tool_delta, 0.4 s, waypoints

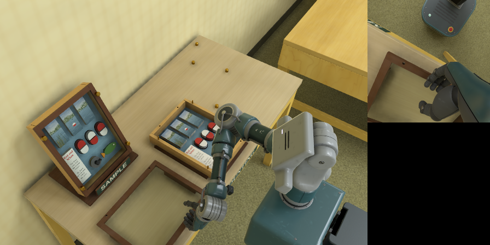R 19 1227 595, -63 50 60, 36 87 -35, 30, tips 15 24 124, 21 69 125, 4 70 125, -12 72 122, -27 74 109. Base. Camera 1326, 0 77 63, 100 0 0

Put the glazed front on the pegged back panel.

R452553490515485492504t500498501i500502500m500500500l500500500 B500500500
